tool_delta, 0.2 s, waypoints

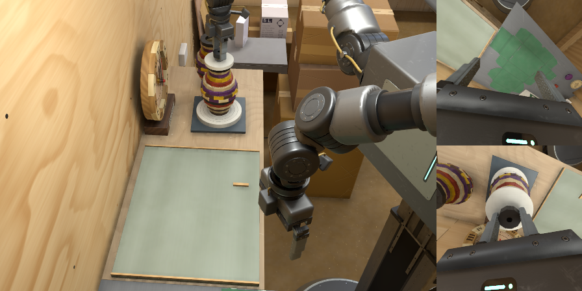R 5 812 1263, 0 100 0, 47 0 -88, 39. L 118 696 481, 0 100 0, 37 0 -93, 110. Base. Camera 1091, 0 70 71, 100 0 0

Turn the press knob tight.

R498501499500500557495 L500501500 B500500500
